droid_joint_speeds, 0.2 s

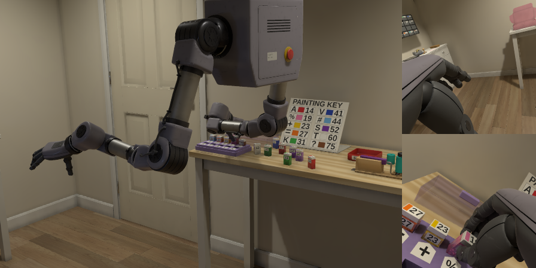R joints 7 6 80 -50 -81 93, 463 -461 63, 10 -31 -94, 6 -95 32, 13, tips 15 31 125, 22 60 126, 5 60 126, -12 42 56, -28 40 51. L joints -5 23 99 -10 -40 62, 532 435 123, 49 -8 -87, -72 -60 -34, 96, tips 15 12 123, 26 -105 124, 5 -106 125, -16 -106 122, -40 -102 103. Torso joints 681. Base. Camera -896 1216 572, 67 -71 -22, -73 -68 -3

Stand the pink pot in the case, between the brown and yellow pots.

[0.10, 0.06, -0.09, 0.24, -0.07, -0.15, 1.00, 0.000, 0.000, 0.000, 0.000, 0.000, 0.000, 0.000, 0.000, 0.000, 0.000, 0.000, 0.000, 0.000, 0.000, 0.000, -0.01, 0.00, 0.00, 0.00, 0.00, 0.00, 0.00, 0.000, 0.000, 0.000, 0.000, 0.000, 0.000, 0.000, 0.000, 0.000, 0.000, 0.000, 0.000, 0.000, 0.000, 0.000, 0.000, 0.000, 0.000, 0.00]
